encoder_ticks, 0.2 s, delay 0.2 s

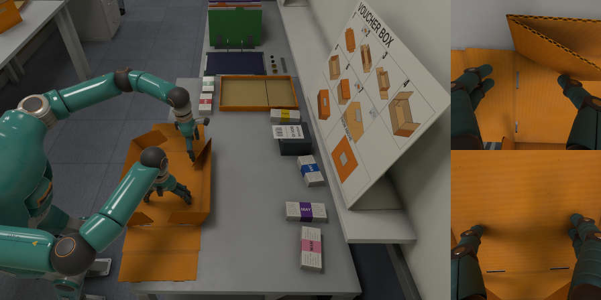R joints 119 41 -69 82 -87 90 -113, 561 0 18, 1 12 -99, 100 2 1, 126, tips 0 -73 146, 12 71 147, -12 72 147. L joints 114 63 -64 81 -93 94 -44, 634 221 45, 13 1 -99, 3 -100 0, 95, tips 0 56 145, 12 -56 146, -12 -56 146. Torso joints 304. Base. Camera 772 -595 871, -1 70 -72, 100 1 -1
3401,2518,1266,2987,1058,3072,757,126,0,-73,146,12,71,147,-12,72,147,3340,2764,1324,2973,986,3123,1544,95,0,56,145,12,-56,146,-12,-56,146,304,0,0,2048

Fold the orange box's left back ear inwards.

3387,2513,1260,2980,1055,3062,749,112,0,-65,148,12,70,147,-12,65,149,3341,2737,1318,2936,974,3113,1531,96,0,57,146,12,-56,146,-12,-56,146,303,0,0,2048
